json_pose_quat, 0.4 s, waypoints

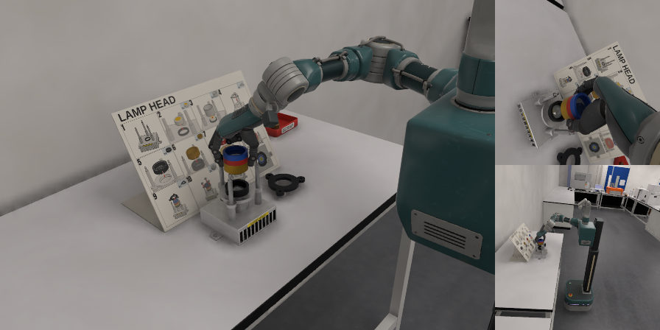R 508 65 170, 12 -11 -99, 83 56 4, 48, tips 15 15 124, 24 78 125, 6 78 125, -10 42 56, -22 41 51. Base. Camera -123 687 643, 61 -63 -48, -74 -68 -4
{"arm": {"position": [0.508, 0.065, 0.170], "rotation": [0.079, 0.469, 0.879, -0.022], "gripper": 0.048, "thumb": [0.015, 0.015, 0.124], "index": [0.024, 0.078, 0.125], "middle": [0.006, 0.078, 0.125], "ring": [-0.010, 0.042, 0.056], "little": [-0.022, 0.041, 0.051]}, "base": [0.000, 0.000, 0.000]}

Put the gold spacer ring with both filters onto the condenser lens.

{"arm": {"position": [0.508, 0.066, 0.136], "rotation": [0.080, 0.470, 0.879, -0.022], "gripper": 0.033, "thumb": [0.016, 0.036, 0.120], "index": [0.023, 0.067, 0.124], "middle": [0.006, 0.067, 0.122], "ring": [-0.010, 0.042, 0.057], "little": [-0.021, 0.041, 0.052]}}
